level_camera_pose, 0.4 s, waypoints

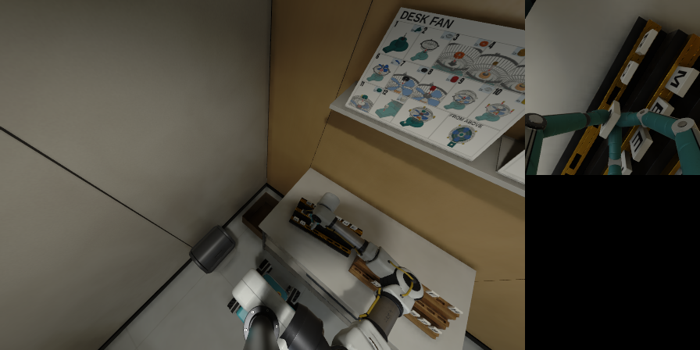R 296 1020 331, 0 100 -1, 56 0 83, 4, tips 0 -10 198, 4 6 198, -4 6 197. Base. Camera 1127, 0 83 55, 100 0 0
R574755333500600499556500583004t500500500i500500500m500500500 B500500500

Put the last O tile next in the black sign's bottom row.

R572761334500600500556500583028t500523490i475482486m524482486
